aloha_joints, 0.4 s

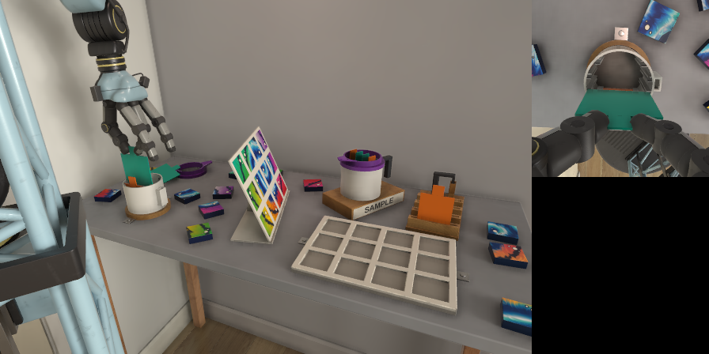R joints 56 6 23 133 -6 41 112, 410 -253 181, -1 -3 -100, -78 -62 2, 17, tips 0 -22 176, 30 95 176, 0 19 178, -30 94 177. Torso joints 445. Base. Camera -460 -209 420, 84 -38 -39, -43 -90 -5
[0.982, 0.107, 0.393, 2.324, -0.106, 0.709, 1.957, 0.11, 0.000, -0.022, 0.176, 0.030, 0.095, 0.176, 0.000, 0.019, 0.178, -0.030, 0.094, 0.177, 0.445, 0.000, 0.000, 0.000]

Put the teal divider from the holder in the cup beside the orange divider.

[0.969, 0.140, 0.385, 2.340, -0.131, 0.663, 1.981, 0.01, 0.000, -0.015, 0.173, 0.030, 0.095, 0.176, 0.000, 0.008, 0.174, -0.030, 0.094, 0.177, 0.444, 0.000, 0.000, 0.000]
